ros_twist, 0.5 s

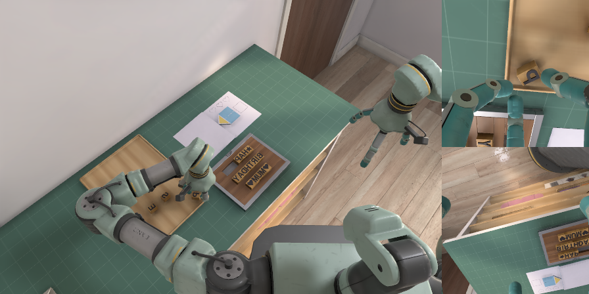R 423 -180 306, 0 0 -100, 0 100 0, 142, tips 0 -82 147, 71 41 147, -71 41 147. L 379 297 56, 0 0 -100, 12 99 0, 26, tips 0 40 147, 10 -6 147, -10 -5 146. Base. Camera -81 235 1046, 54 0 -84, 1 -100 1

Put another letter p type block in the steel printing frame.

right_twist: {linear: {x: 0.000, y: 0.000, z: 0.000}, angular: {x: 0.00, y: 0.00, z: 0.00}}
right_gripper: {position: 0.142}
right_thumb: {thumb_x: 0.000, thumb_y: 0.000, thumb_z: 0.000}
right_index: {index_x: 0.000, index_y: 0.000, index_z: 0.000}
right_middle: {middle_x: 0.000, middle_y: 0.000, middle_z: 0.000}
left_twist: {linear: {x: 0.005, y: 0.003, z: -0.022}, angular: {x: 0.00, y: 0.00, z: 0.00}}
left_gripper: {position: 0.026}
left_thumb: {thumb_x: 0.000, thumb_y: 0.000, thumb_z: 0.000}
left_index: {index_x: 0.000, index_y: 0.000, index_z: 0.000}
left_middle: {middle_x: 0.000, middle_y: 0.000, middle_z: 0.000}
cmd_vel: {linear: {x: 0.000, y: 0.000}, angular: {z: 0.000}}
